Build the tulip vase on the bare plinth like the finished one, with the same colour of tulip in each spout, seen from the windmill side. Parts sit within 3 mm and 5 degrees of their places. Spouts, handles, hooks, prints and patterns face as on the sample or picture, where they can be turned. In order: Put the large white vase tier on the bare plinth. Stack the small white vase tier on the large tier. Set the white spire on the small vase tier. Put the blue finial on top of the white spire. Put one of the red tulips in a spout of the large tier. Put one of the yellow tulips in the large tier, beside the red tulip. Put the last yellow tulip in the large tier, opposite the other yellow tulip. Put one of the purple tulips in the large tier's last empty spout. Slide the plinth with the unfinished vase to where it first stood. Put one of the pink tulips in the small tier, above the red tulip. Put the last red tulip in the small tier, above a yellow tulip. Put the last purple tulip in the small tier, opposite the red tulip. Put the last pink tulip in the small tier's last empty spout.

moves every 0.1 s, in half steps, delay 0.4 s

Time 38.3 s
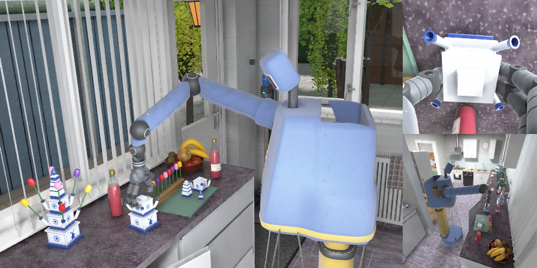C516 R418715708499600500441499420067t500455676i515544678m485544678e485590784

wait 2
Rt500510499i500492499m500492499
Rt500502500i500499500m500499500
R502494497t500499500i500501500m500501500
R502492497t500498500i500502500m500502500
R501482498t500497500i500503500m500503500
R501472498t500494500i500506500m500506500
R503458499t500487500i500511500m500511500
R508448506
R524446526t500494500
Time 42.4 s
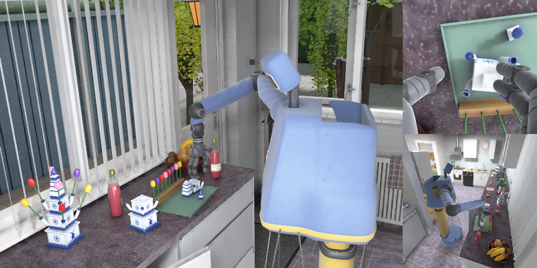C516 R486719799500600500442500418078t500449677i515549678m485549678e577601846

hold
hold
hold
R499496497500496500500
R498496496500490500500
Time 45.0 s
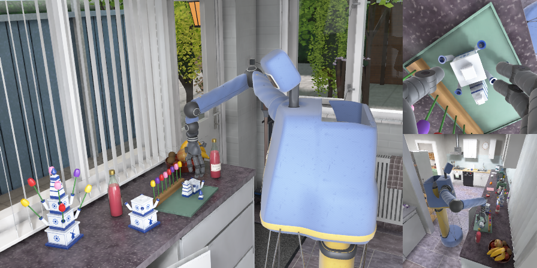C516 R479716796500600500551500414078t500449677i515549678m485549678e568594843

R496504495502474501500
R498510496502484501500
R501512496500490500500
hold
R502500497
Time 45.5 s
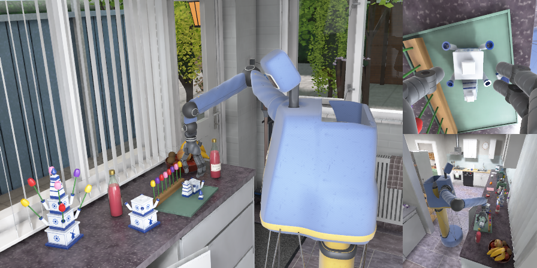C516 R477716795500600500576500435078t500449677i515549678m485549678e566592841

hold
hold
hold
R499504497
R499516497499502502500e504528508
R502530497e502546511
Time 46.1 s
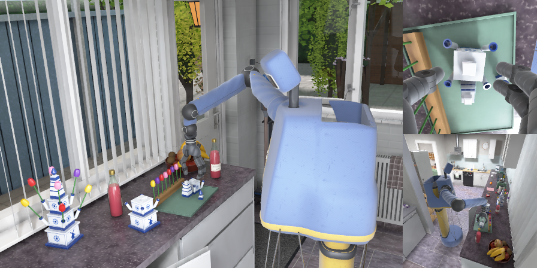C516 R477718794500600500580500440078t500449677i515549678m485549678e564593841

R502540497
R502544497
R501540498t500504500i500496500m500496500
R501530496t500512500i500488500m500488500
R502518497t500512500i500488500m500488500e504524505
R502508497t500507500i500494500m500494500e502524504
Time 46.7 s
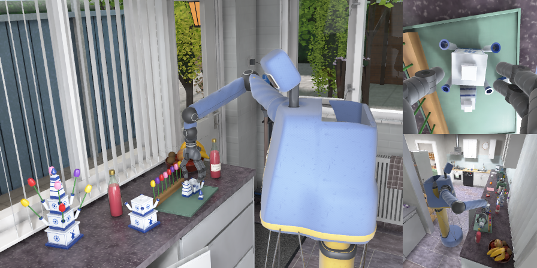C516 R477725794500600500580500439078t500449677i515549678m485549678e564599843

Rt500505499i500496499m500496499e507512504
Rt500510498i500493499m500493499
Rt500516496i500488498m500488498
Rt500516496i500488498m500488498
Rt500518495i500486497m500486497
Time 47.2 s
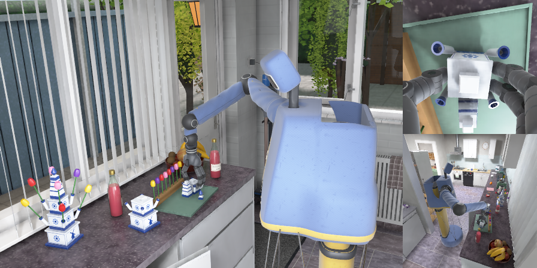C516 R477732794500600500580500439056t500460677i515539678m485539678e562605843

Rt500518496
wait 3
R501484498
R501468498
R501444496
R501418496
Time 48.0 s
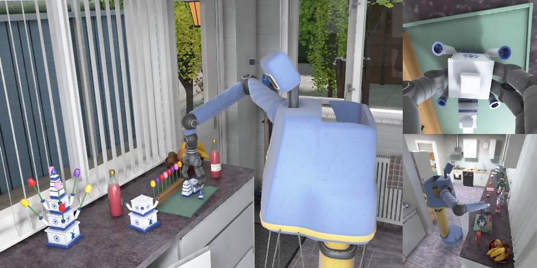C516 R477733794500600500580500439051t500463676i515536678m485536678e563605843

R499398494t500516496i500487498e517466497
R497390491e516454494
R493388486e508454491
R491388482e502456489
R485388476m500488498e493454486
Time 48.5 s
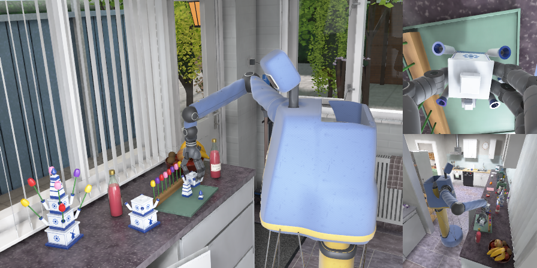C516 R476719794499600500580500439051t500463676i515536678m485536678e566601844

R481394468t500515496i500488497e483446479
R470404451e468420465
R462420438e457396450
R455450427e442418450
R450480421e431456456
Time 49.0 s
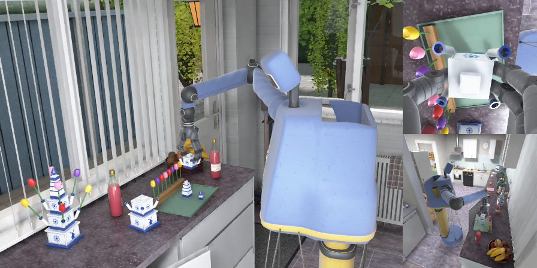C516 R474691790499600500580500440051t500463676i515536678m485536678e568589841

R447504417e420484461
R443510412e415488458
R441512408499498502500e410492455
R442510406e412496451
R443512405e413500450
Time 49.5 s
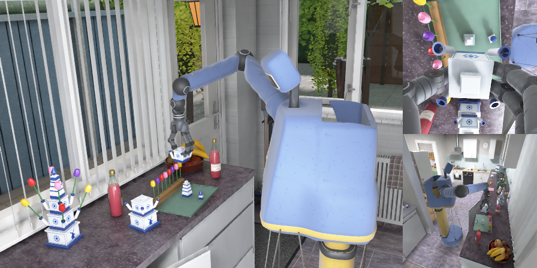C516 R462678773500600500580500440051t500463676i515536678m485536678e554568829

R443512405e414504445
R442512406e418504443
R441512408e417510440
R441512405e420510437
R442512406e422512433
